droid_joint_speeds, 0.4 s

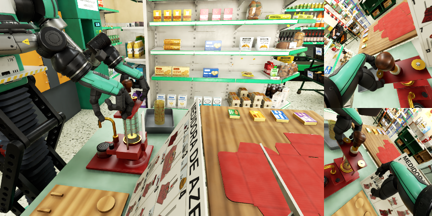R joints 61 57 -75 112 53 -54 32, 479 -139 1030, 1 0 -100, 88 48 0, 44, tips 15 17 124, 24 76 125, 6 77 125, -10 40 66, -22 39 60. L joints 31 17 -46 106 1 -97 61, 478 59 1007, 0 -1 -100, -96 -30 0, 40, tips 15 -20 124, 23 -75 125, 6 -75 125, -10 -40 66, -21 -39 60. Torso joints 408. Camera 691 -558 1255, -16 90 -41, 99 17 -1

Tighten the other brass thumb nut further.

[0.00, 0.00, 0.00, -0.01, 0.00, 0.00, 0.00, 0.54, 0.000, 0.000, 0.000, 0.000, 0.000, 0.000, 0.000, 0.000, 0.000, 0.000, 0.000, 0.000, 0.000, 0.000, 0.000, 0.01, -0.12, -0.01, -0.10, -0.17, -0.17, 0.22, 0.76, 0.000, -0.029, 0.001, 0.003, -0.001, 0.000, -0.001, 0.032, -0.001, 0.000, 0.000, 0.000, 0.000, 0.000, 0.000, 0.000]
